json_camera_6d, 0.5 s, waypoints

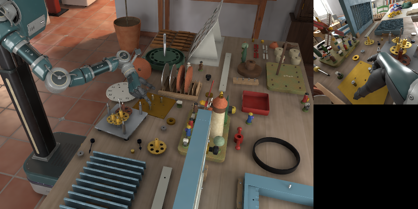R -26 -46 1286, 75 58 31, -16 61 -77, 71, tips 15 -12 123, 15 106 124, 6 43 74, -10 41 66, -21 39 60. Base. Camera 1622, -2 -79 -62
{"arm": {"position": [-0.026, -0.046, 1.286], "rotation": [0.637, -0.536, -0.554, -0.158, 0.613, -0.774], "gripper": 0.071, "thumb": [0.015, -0.012, 0.123], "index": [0.015, 0.106, 0.124], "middle": [0.006, 0.043, 0.074], "ring": [-0.010, 0.041, 0.066], "little": [-0.021, 0.039, 0.060]}, "base": [0.000, 0.000, 0.000]}

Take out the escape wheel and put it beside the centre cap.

{"arm": {"position": [-0.026, -0.050, 1.282], "rotation": [0.637, -0.536, -0.554, -0.159, 0.612, -0.775], "gripper": 0.072, "thumb": [0.014, -0.012, 0.123], "index": [0.018, 0.106, 0.124], "middle": [0.005, 0.045, 0.090], "ring": [-0.010, 0.041, 0.066], "little": [-0.021, 0.039, 0.059]}, "base": [0.000, 0.000, 0.000]}
